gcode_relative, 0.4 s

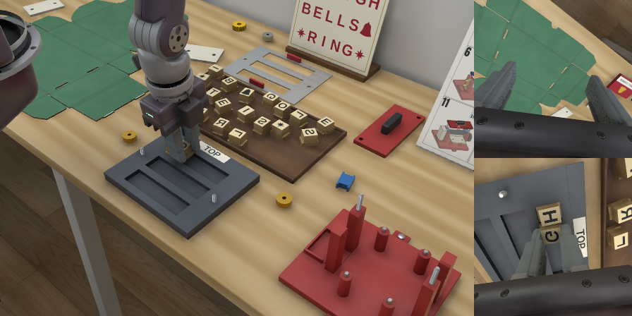R 324 -276 838, 10 -4 -99, 91 -41 11, 23. L 458 198 1052, 0 0 -100, 0 100 0, 94. Base. Camera -277 -563 1396, 71 23 -66, 30 -95 -1

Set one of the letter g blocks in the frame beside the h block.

T1 G91 G1 X3.4 Y-0.7 Z-5.7 A2.6 B5.5 C0.1 S0.0
